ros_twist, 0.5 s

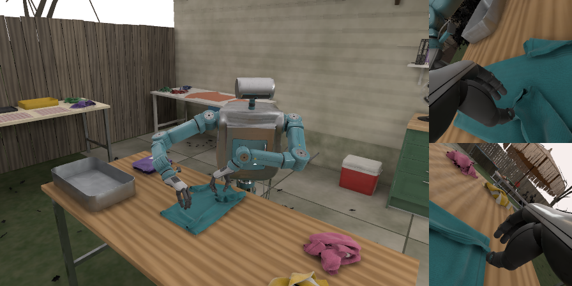R 600 -301 888, 25 24 -94, 67 66 34, 29, tips 15 25 124, 21 68 125, 4 69 125. L 425 -151 878, 2 0 -100, -10 99 0, 28, tips 15 -26 124, 21 -69 125, 4 -69 125. Base. Camera 1657 -106 1576, -94 -6 -34, -7 100 2

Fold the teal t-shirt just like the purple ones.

right_twist: {linear: {x: 0.000, y: 0.000, z: 0.000}, angular: {x: 0.00, y: 0.00, z: 0.00}}
right_gripper: {position: 0.028}
right_thumb: {thumb_x: 0.000, thumb_y: 0.000, thumb_z: 0.000}
right_index: {index_x: 0.000, index_y: 0.000, index_z: 0.000}
right_middle: {middle_x: 0.000, middle_y: 0.000, middle_z: 0.000}
left_twist: {linear: {x: 0.037, y: 0.019, z: -0.060}, angular: {x: 0.00, y: 0.03, z: -0.50}}
left_gripper: {position: 0.027}
left_thumb: {thumb_x: 0.000, thumb_y: -0.003, thumb_z: 0.000}
left_index: {index_x: 0.000, index_y: 0.006, index_z: 0.000}
left_middle: {middle_x: 0.000, middle_y: 0.003, middle_z: 0.000}
cmd_vel: {linear: {x: 0.000, y: 0.000}, angular: {z: 0.000}}
